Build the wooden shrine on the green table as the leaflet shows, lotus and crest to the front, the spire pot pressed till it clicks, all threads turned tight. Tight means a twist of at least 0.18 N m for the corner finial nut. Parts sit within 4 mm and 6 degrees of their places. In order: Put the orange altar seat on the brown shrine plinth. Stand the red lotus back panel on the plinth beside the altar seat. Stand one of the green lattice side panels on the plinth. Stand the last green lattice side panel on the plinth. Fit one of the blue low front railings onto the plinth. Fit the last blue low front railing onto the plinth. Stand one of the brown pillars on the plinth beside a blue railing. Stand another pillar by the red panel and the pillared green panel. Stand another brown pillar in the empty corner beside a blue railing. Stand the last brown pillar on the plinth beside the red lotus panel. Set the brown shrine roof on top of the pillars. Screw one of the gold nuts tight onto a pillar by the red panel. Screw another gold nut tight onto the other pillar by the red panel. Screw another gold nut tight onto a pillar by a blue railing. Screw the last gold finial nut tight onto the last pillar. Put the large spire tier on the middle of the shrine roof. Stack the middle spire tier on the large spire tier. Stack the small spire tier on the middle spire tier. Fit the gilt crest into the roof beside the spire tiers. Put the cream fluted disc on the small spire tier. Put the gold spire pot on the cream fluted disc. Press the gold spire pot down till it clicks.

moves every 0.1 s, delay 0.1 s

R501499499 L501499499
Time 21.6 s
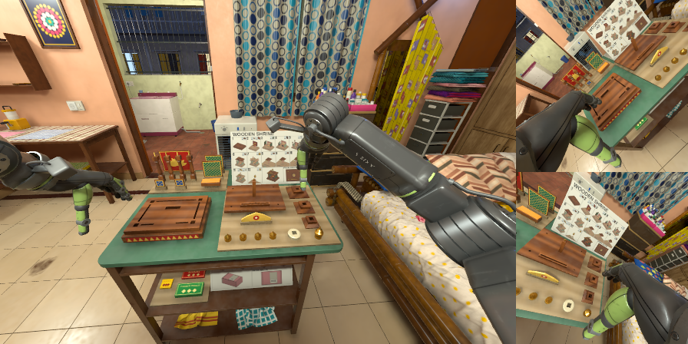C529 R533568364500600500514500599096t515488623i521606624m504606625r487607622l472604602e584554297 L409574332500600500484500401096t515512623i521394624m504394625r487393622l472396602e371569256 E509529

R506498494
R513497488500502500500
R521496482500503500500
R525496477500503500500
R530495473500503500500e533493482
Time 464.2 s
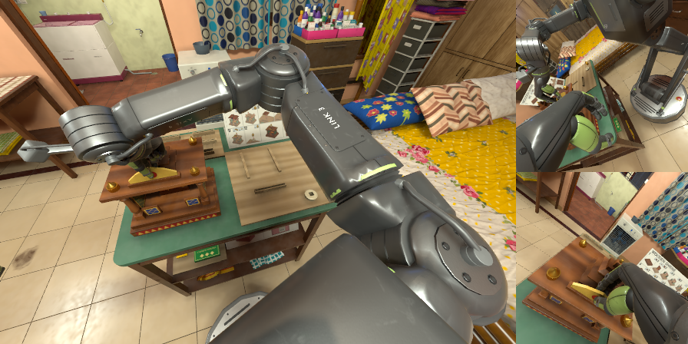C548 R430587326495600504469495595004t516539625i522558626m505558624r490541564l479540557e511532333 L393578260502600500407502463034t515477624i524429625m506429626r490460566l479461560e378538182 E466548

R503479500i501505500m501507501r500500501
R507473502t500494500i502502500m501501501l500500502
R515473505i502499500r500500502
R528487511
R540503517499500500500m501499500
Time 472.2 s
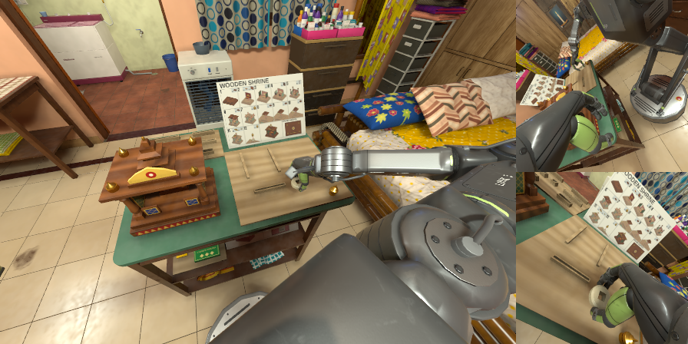C548 R532622347500600500472500596040t515520624i524574625m506576625r490543556l478542551e614557301 L392578260502600500407502463034t515477624i524429625m506429626r490460566l479461560e377538182 E466548

R453471498
R454471498t503528492i498487497m499486496e459482544
R454471498t502524494i498488498m499488497e455477541
R454471498t502521495i498490498m499490497
R454471498t502519496i498491499
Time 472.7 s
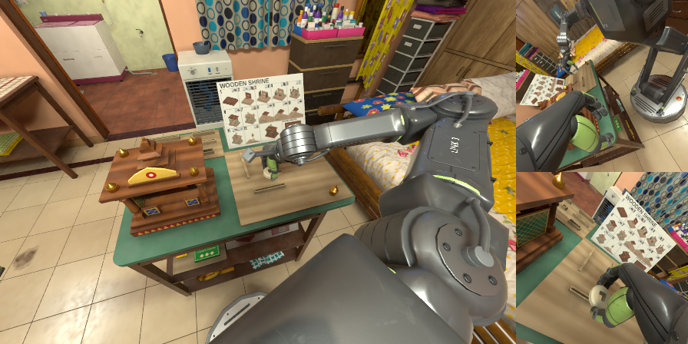C548 R508607346500600500472500596040t515520624i524575625m506576625r490543556l478542551e594548325 L392578260502600500407502463034t515477624i524429625m506429626r490460566l479461560e378538182 E466548

R454470498t502518497m500491498
R455471497i499491499
R455471497t501517496m500492498e453476514
R455470498t501517496i499492498e453477510
R455470498500500501500t501515497i499493499m500493498e455479506
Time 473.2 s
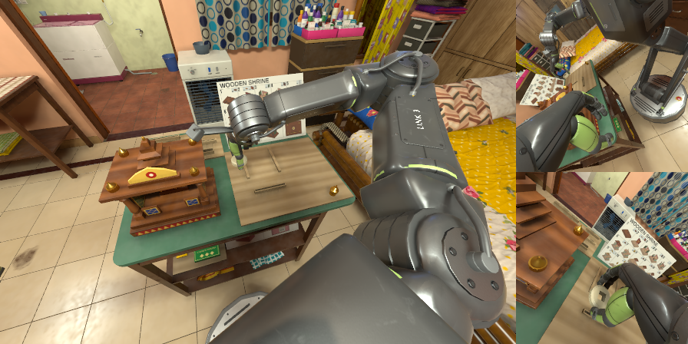C548 R483592345501600500472500596041t515520624i524575626m506576625r490543556l478542551e568536337 L392578260502600500407502463034t515477624i524429625m506429626r490460566l479461560e378538182 E466548

R455470498t501517497i499492499m500492498e453480502
R455471498t502522495i499489498m500489497
R455471498t502523494i499488498
R455471498
R456470498t501522495i499489498
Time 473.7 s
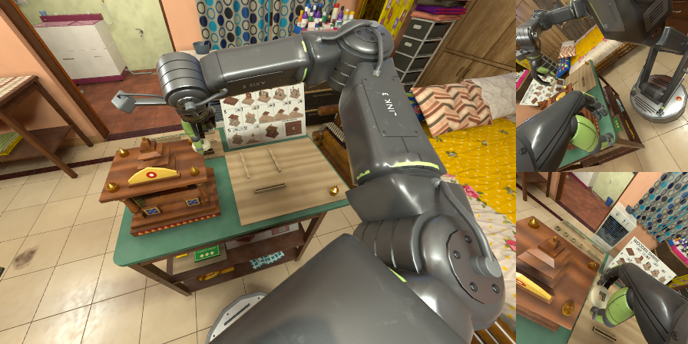C548 R458577344500600499472501596041t515520624i524575626m506576625r490543556l478542551e544526338 L392578260502600500407502463034t515477624i524429625m506429626r490460566l479461560e378538182 E466548

R456470498
R456471498t501520495i499490498m500490497
R458472498500500501500t502519496
R461475498t502518496i499491498m500491498
R467484499
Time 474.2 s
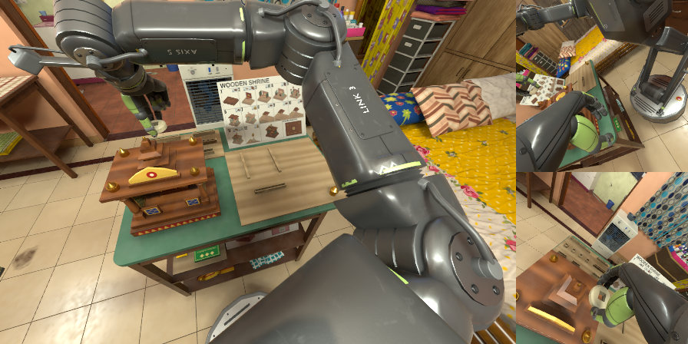C548 R434562343500600499472501596041t515520624i524575625m506576625r490543556l478542551e520519332 L392578260502600500407502463034t515477624i524429625m506429626r490460566l479461560e378538182 E466548

R475499499t501518496
R484511499
R494515500t501519496m500490498
R500512500
R502506500
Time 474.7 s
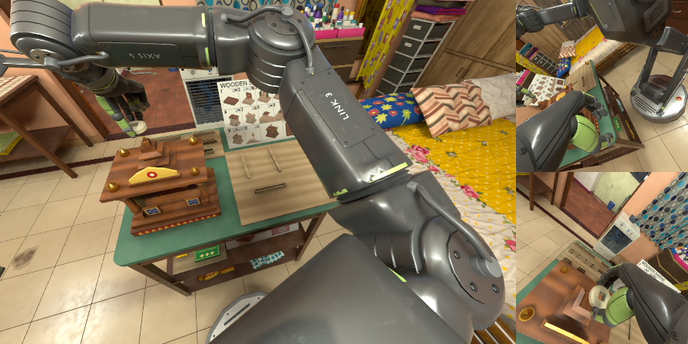C548 R424563342500600499472501596041t515520624i524575625m506576625r490543556l478542551e509521327 L393578260502600500407502463034t515477624i524429625m506429626r490460566l479461560e379538182 E466548

R502502500
hold
hold
hold
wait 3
R504499499
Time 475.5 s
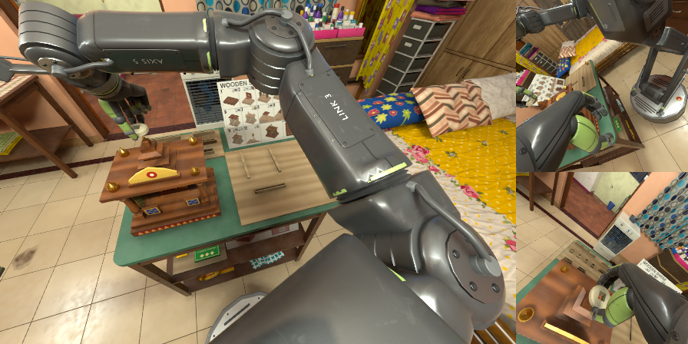C548 R424565342500600500472500596041t515520624i524575625m506576626r490543556l478542551e509521327 L393578260502600500407502463034t515477624i524429625m506429626r490460566l479461560e378538182 E466548

Rt502518496m500491497
hold
hold
R502505500500501499500
R503510500500501498500t502521495i498490498m500490497
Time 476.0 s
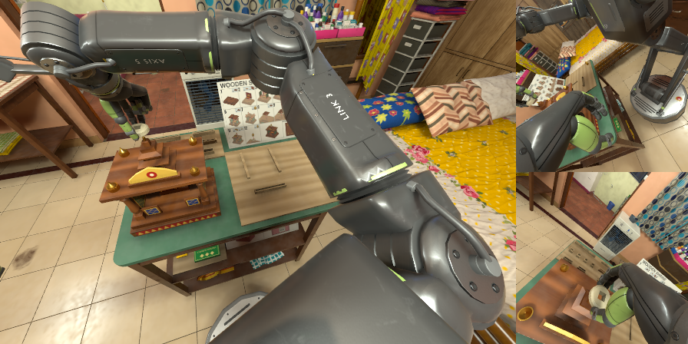C548 R424566342500600500472500596041t515520624i524575625m507576625r490543556l478542551e509521328 L393578260502600500407502463034t515477624i524429625m506429626r490460566l479461560e378538182 E466548

R503512500
R502510500
R502509500t502522495i499489498m500489497
R502508500
R502505500
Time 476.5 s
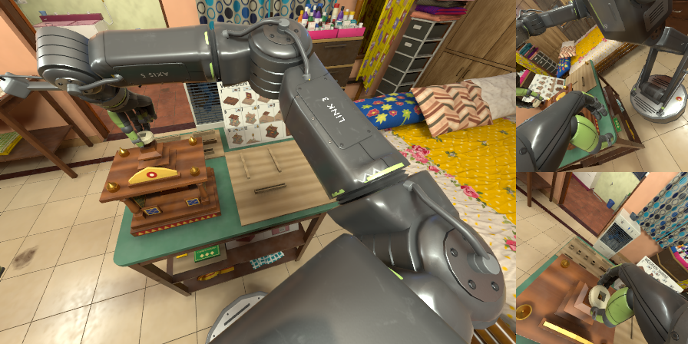C548 R425572343501600500473501596041t515520624i523575625m507576625r490543556l478542551e509524328 L393578260502600500407502463034t515477624i524429625m506429626r490460566l479461560e378538182 E466548

hold
hold
hold
R502495499
R502489499t501521495
R502486499
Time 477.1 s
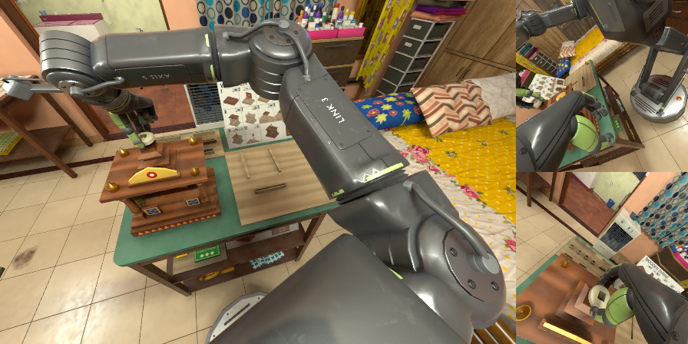C548 R425572343501600499473501596041t516520624i524575625m507576625r490543556l478542551e509524329 L393578260503600500407502463034t515477624i524429625m506429626r490460566l479461560e379538182 E466548

R502488500
R501492500
R501496500
hold
hold
R501502500500500501500
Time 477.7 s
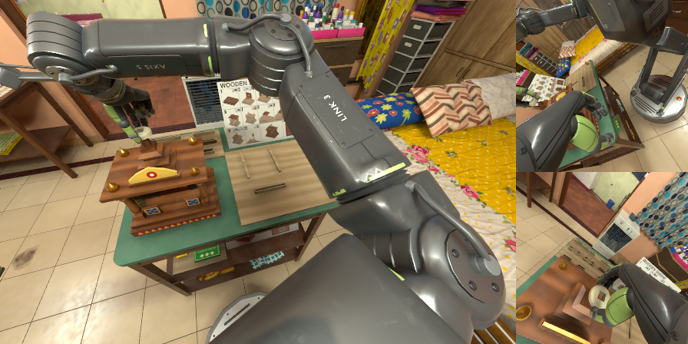C548 R425568343501600499473501596041t515520624i524575625m507576625r490543556l478542551e509522328 L393578260502600500407502463034t515477624i524429625m506429626r490460566l479461560e378538182 E466548

R501506501500501502500
R501508501500501502500
R501507500
R502507499
R502507499
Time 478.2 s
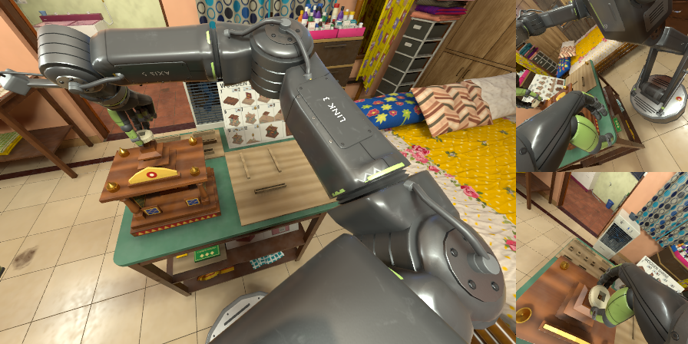C548 R425571343499600499474500596041t515520624i524575625m507576625r490543556l478542551e509524329 L393578260502600500407502463034t515477624i524429625m506429626r490460566l479461560e378538182 E466548

Rt501521495i499490498m499490498
hold
hold
R501501500
R501504500
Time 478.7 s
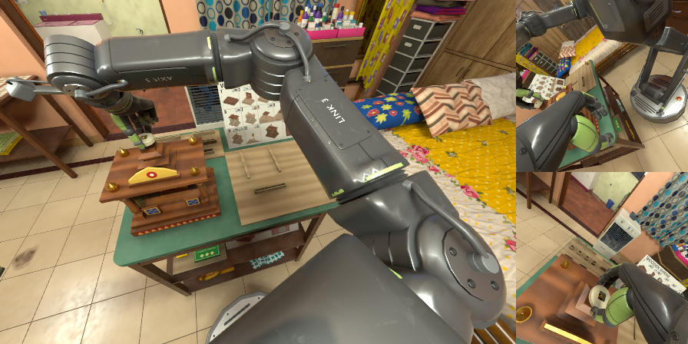C548 R425573343499600499473500596041t515520624i524575625m506576625r490543556l478542551e509525329 L393578260502600500407502463034t515477624i524429625m506429626r490460566l479461560e378538182 E466548

R502506500t501520495
R502505500
hold
hold
Rt501516497i499492499m500492498
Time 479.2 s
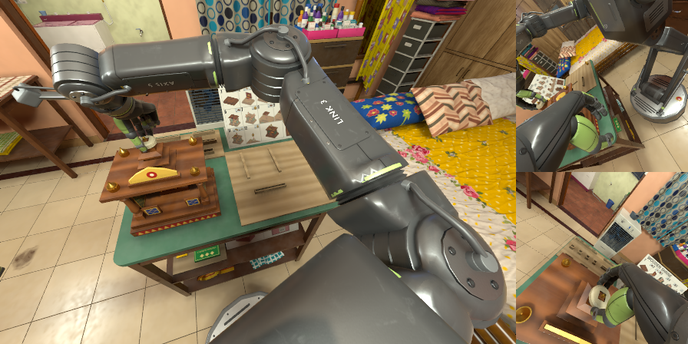C548 R425576343499600500473500596041t514520624i524575625m506576625r490543556l478542551e509526330 L393578260502600500407502463034t515477624i524429625m506429626r490460566l479461560e378538182 E466548

Rt500505500i500497500m500497500
R502499500t500499500i500501500m500501500
R502497500t500497500i500503500m500503500
R502489499t500496500i500505500m500505500
R503479499t500488500i500511500m500511500r500498503l501498502
R512475500t500490500i500508500m500507500r500497504l500499503
R524479501500501500500t501494500r500498507l501498506
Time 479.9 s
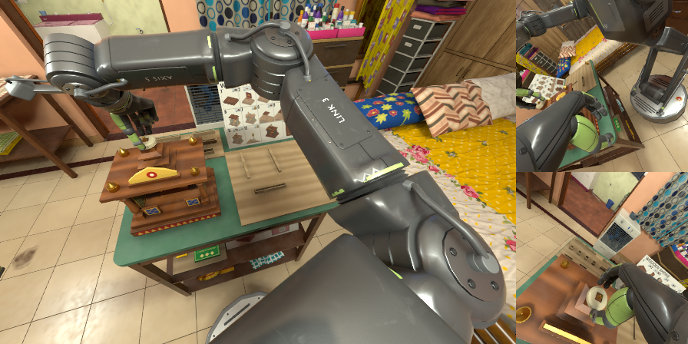C548 R425573343499600499474500596049t514516625i524579625m506580625r490543556l478542551e510524329 L393578260502600500407502463034t515477624i524429625m506429626r490460566l479461560e378538182 E466548

R537493502500502500500
R546508502500502500500r500500504l500500503
R552516503500502500500l500500502
R553517503500502500500r500500502l500500502
R552518502500503499500e545505509
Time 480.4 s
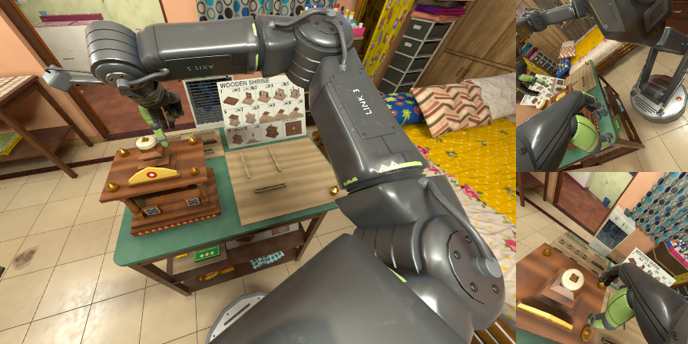C548 R444571344499600500476500597064t515508625i524586625m506586625r490540564l479540558e527522335 L393578260502600500407502463034t515477624i524429625m506429626r490460566l479461560e378538182 E466548

R552518502e545506506
R552517502500502499500
R553517502499503499500
R552517503
R552518503500502500500
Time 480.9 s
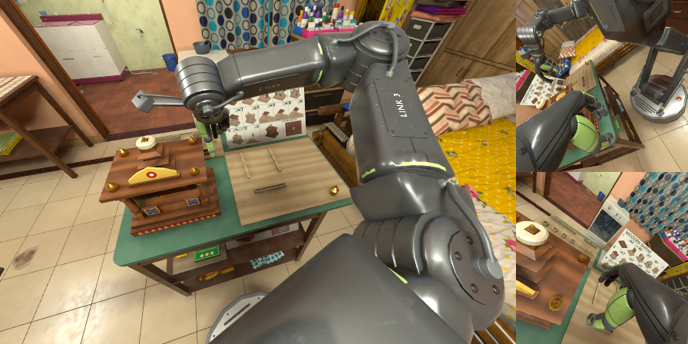C548 R471580346499600500481500598064t515508625i524586625m506586625r490540566l479540559e552527338 L392578260503600500407502463034t515477624i524429625m506429626r490460566l479461560e378538182 E466548

R553518502500503500500
R552517502500503499500
R551517502500502499500
R552518502500502499500
R552518502500502499500
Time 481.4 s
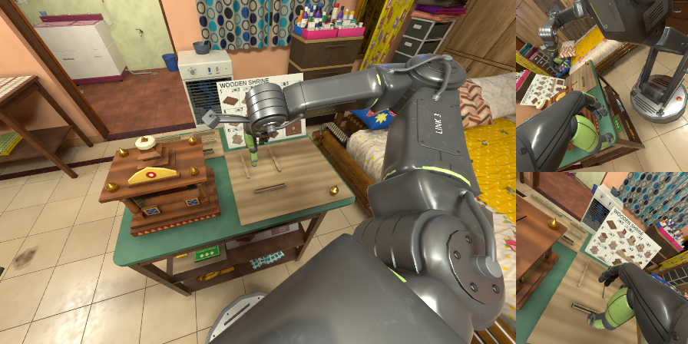C548 R499590348499600500485500599064t515508625i524586625m506586625r490540566l479540559e580538333 L392578260503600500407502463034t515477624i524429625m506429626r490460566l479461560e378538182 E466548

R551517502500502500500
R552517502500503500500
R552517502
R552518502500502499500
R552518501500503499500e534529445
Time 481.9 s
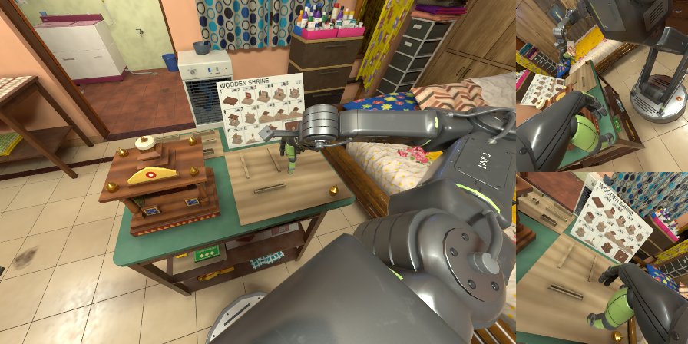C548 R526600349500600500489500599064t515508625i524586625m506586625r490540566l479540559e606552313 L392578260502600500407502463034t515477624i524429625m506429626r490460566l479461560e378538182 E466548

R551517502500503500500
R551517502500502500500
R551517502500502499500
R550517502501503500500e510513449
R547517502501503500500e506512455
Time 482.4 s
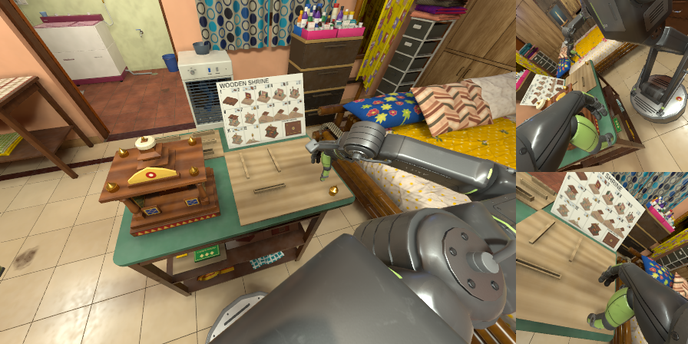C548 R554610351500600500493500600064t515508625i524586625m506586625r490540566l479540559e620565284 L392578260502600500407502463034t515477624i524429625m506429626r490460566l479461560e377538182 E466548

R542517502e503508464
R532520502500501500500e500506476
R521523501500501500500
R511521501
R504517501
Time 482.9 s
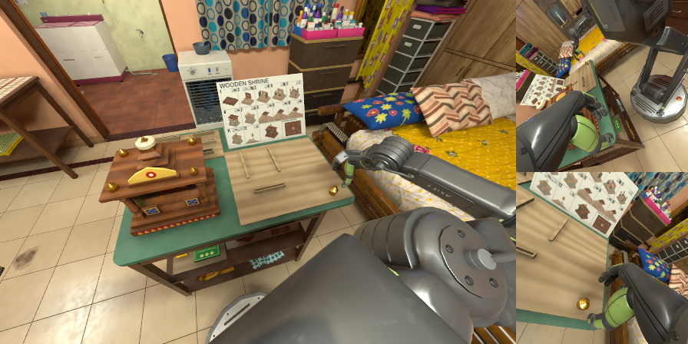C548 R573620352500600500496500600064t515508625i524586625m506586625r490540566l479540559e621569267 L392578260502600500407502463034t515477624i524429625m506429626r490460566l479461560e377538183 E466548

R500510500
R500504500
hold
hold
hold
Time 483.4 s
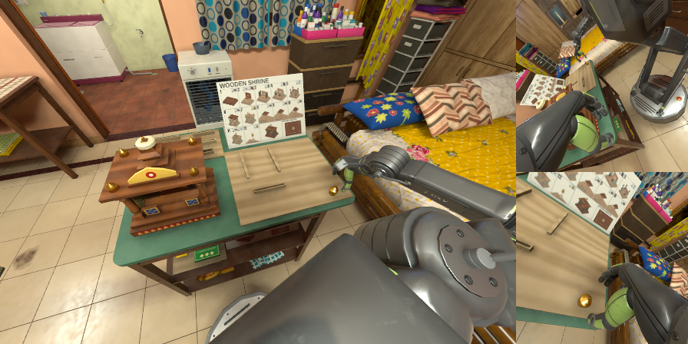C548 R575626352500600501496499600064t515508625i524586625m506586625r490540566l479540559e621569266 L392578260502600500407502463034t515477624i524429625m506429626r490460566l479461560e377538183 E466548

hold
R499500500
R497500501
hold
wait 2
R498508499t500507500i500492500m500492500
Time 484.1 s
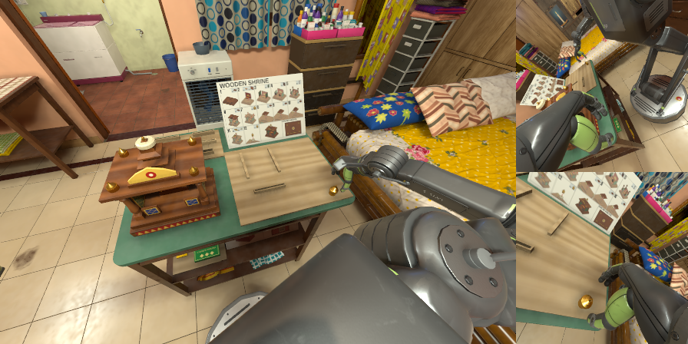C548 R574626353500600501496499600064t515508625i524586625m506586625r490540566l479540559e621569267 L392578260502600500407502463034t515477624i524429625m506429626r490460566l479461560e377538183 E466548

R496517499t500511500i500488500m500488500e499506502
R496522499t500511500i500488500m500488500e498508503
R498522500t500510500i500488500m500488500e498507503
R499519500t500510500i500489500m500489500e499504503
R500515500t500510500i500495500m500494500e499504502
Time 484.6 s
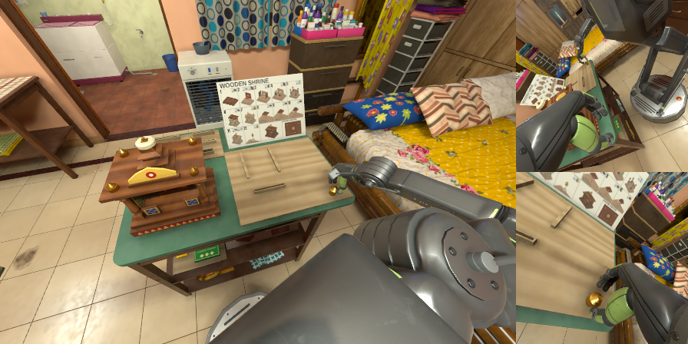C548 R573636352500600500496500600035t515521625i524570626m506571626r490540566l479540559e621572268 L392578260502600500407502463034t515477624i524429625m506429626r490460566l479461560e377538183 E466548

R500508500t500504500i500496500m500496500
R500503500t500506498i499496499m500496498
Rt501521494i498489497m500489496r500500498l500500498
Rt503533487i497484494m499483492r500500497
Rl501500497
Rt502529489i498486495m499484494r500500497
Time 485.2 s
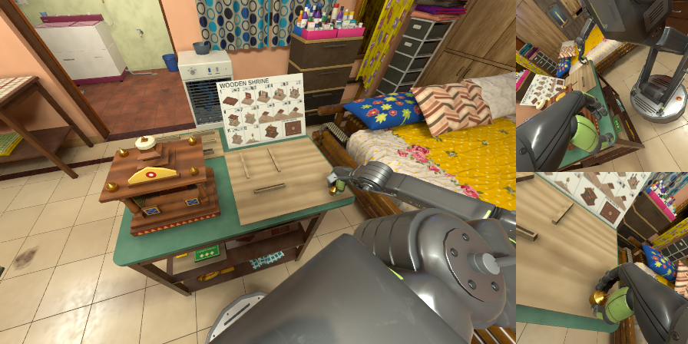C548 R573639352500600501496499600024t516526624i523564625m506565625r490540564l479540558e620573269 L392578260502600500407502463034t515477624i524429625m506429626r490460566l479461560e377538183 E466548

Rt501521493i499489497m500488496r500500497l501501498
R501501500t501520494i499490497m500489496l500500498
Rt500517496i499491498m500490497r500500497l500500498
Rt500517496i499492498l500500498
Rr499501497l500501498
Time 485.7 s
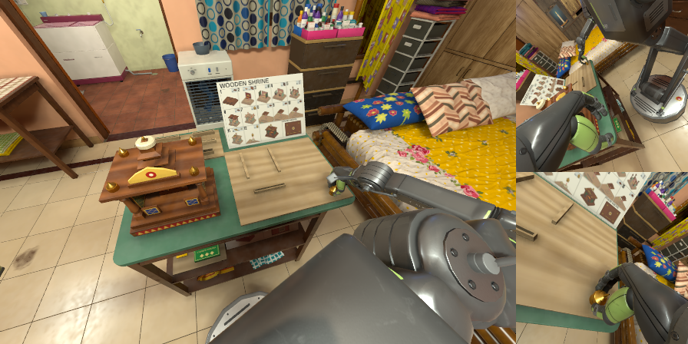C548 R573639352500600501496499600024t516526624i524564625m506565625r491540560l479540554e620573269 L392578260502600500407502463034t515477624i524429625m506429626r490460566l479461560e377538183 E466548

Rm500491497l500501498
R500495499t500515496i499494498m500492497l500501498
R499485499t500514496r500501499
R493475500t500511498i499495499m500493498r500501499l500501499e501495501
R484470500t500510498i499496499m500494498e500498506
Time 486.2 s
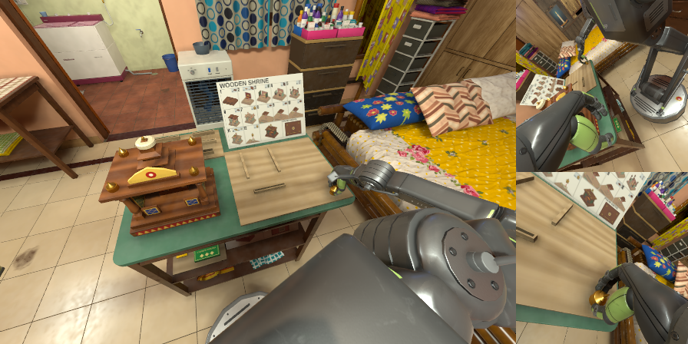C548 R573636352500600501496499600024t515525624i524564625m506565626r490541557l478541552e621571268 L392578260502600500407502463034t515477624i524429625m506429626r490460566l479461560e377538182 E466548

R473470500500498500500t500515496i499494498m500492497r500501499e500497515
R463473499t500517496i499493498e498496527
R456475498500498499500t501518495i499492498m500490496e496495537
R453475498501498499500t501518495r500501500
R453474498501497500500e490477550
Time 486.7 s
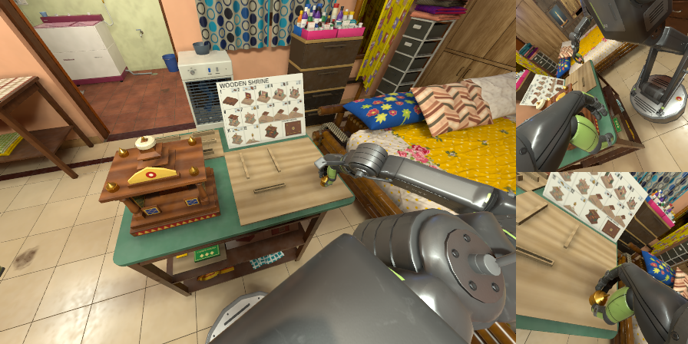C548 R557622351500600501494499600024t515525624i524563625m506565626r490542556l478542551e620570279 L392578260502600500407502463034t515477624i524429625m506429626r490460566l479461560e377538183 E466548

R452474497500497500500t501517496e484474555
R452475497
R452474498500498500500t501515496i499493498m500491497
R453475497500497500500i499494498
R453474497501497500500t501514497m500492497
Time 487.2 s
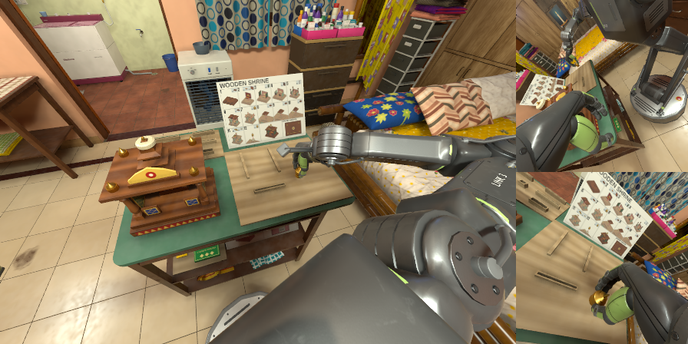C548 R532608350501600502490498599024t515525625i524563625m506565626r490543556l478542551e610556308 L392578260502600500407502463034t515477624i524429625m506429626r490460566l479461560e377538182 E466548

R453474498501497500500t501513497i499495499
R452474497500497500500
R453474497500498500500e452466531
R454474497500498500500t501512497e452467524
R454474497500497500500m500493497e452470518
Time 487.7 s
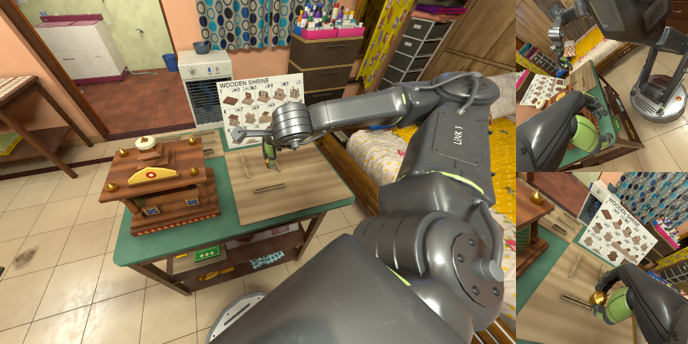C548 R507595348501600503485498599025t515525625i524563626m506565626r490543556l478542551e587539329 L392578260502600500407502463034t515477624i524429625m506429626r490460566l479461560e378538182 E466548

R454474496500497500500t501511498i499496499
R454473496501497501500
R453474496
R454474497500498500500
R454474497500497500500
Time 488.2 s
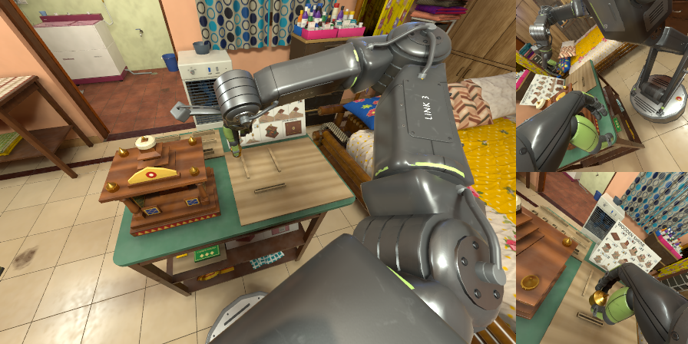C548 R484583347501600503481497598025t515524625i524563626m507565625r490543556l478542551e561525336 L392578260502600500407502463034t515477624i524429625m506429626r490460566l479461560e378538182 E466548

R454474497501497501500
R454474497501497501500t500511498m499494498
R455475497t500510498e457485491
R455475497501498500500
R456474497501497500500t501509498i500497499
